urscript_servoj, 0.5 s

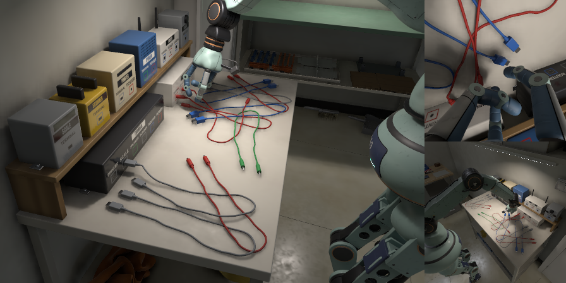R joints 16 50 81 32 41 -89, 613 -96 62, 21 27 -94, 61 72 34, 36, tips 0 28 102, 21 12 147, -22 12 146. Torso joints 307. Base. Camera 324 915 565, 19 -82 -54, -97 -25 4
servoj([0.2781, 0.8680, 1.4110, 0.5553, 0.7085, -1.5620])
rq_move(191)
set_thumb([0.000, 0.028, 0.102])
set_index([0.021, 0.012, 0.147])
set_middle([-0.022, 0.012, 0.146])
set_torso([0.307])
set_base([0.000, 0.000, 0.0000])

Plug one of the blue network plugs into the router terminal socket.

servoj([0.2759, 0.8927, 1.4147, 0.5865, 0.6830, -1.6176])
set_middle([-0.022, 0.012, 0.147])
set_base([0.000, 0.000, 0.0002])
